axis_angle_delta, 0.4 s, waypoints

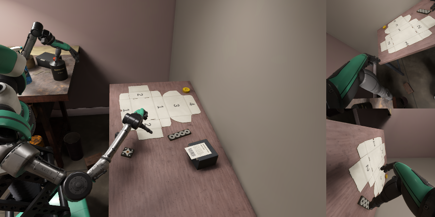R 611 -104 991, 65 3 -76, 0 100 4, 96, tips 15 -12 123, 23 106 124, 6 106 125, -10 40 66, -21 39 60. L 329 390 1159, 0 0 -100, -100 0 0, 96, tips 15 12 123, 21 -106 124, 4 -106 125, -13 -107 122, -28 -104 102. Base. Camera 252 -904 1805, 39 68 -63, 89 -45 6

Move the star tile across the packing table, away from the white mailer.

right position: -7.1 -2.7 -2.1; rotation: 0.33 0.92 0.21 29.0; thumb: 0.0 0.0 0.0; index: 0.0 0.0 0.0; ring: 0.0 0.0 0.0; little: 0.0 0.0 0.0
left position: 0.0 0.0 0.0
base: 0.0 0.0 0.0
